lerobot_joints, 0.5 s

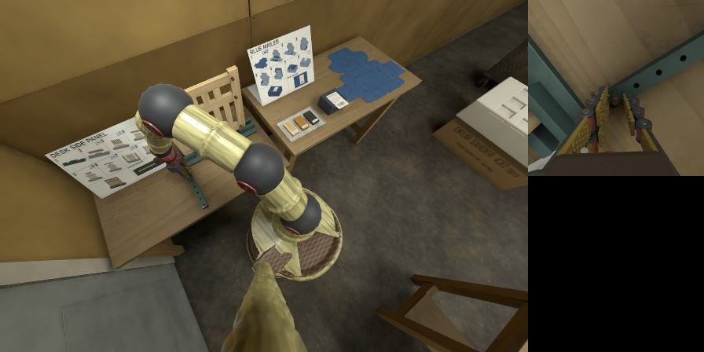R joints -23 38 25 86 0 31 149, 598 235 51, 0 0 -100, -81 59 0, 24. Torso joints 188. Base. Camera 24 158 955, 30 -25 -92, -63 -77 1
{"j1.pos": -22.5, "j2.pos": 37.9, "j3.pos": 24.8, "j4.pos": 85.5, "j5.pos": -0.3, "j6.pos": 31.3, "j7.pos": 149.1, "grip.pos": 18, "t1.pos": 188.4, "forward.pos": 0.0, "left.pos": 0.0, "turn_left.pos": 0.0}

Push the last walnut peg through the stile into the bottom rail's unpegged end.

{"j1.pos": -22.6, "j2.pos": 38.0, "j3.pos": 24.7, "j4.pos": 85.4, "j5.pos": -0.4, "j6.pos": 31.5, "j7.pos": 149.1, "grip.pos": 0, "t1.pos": 188.4, "forward.pos": 0.0, "left.pos": 0.1, "turn_left.pos": 0.0}
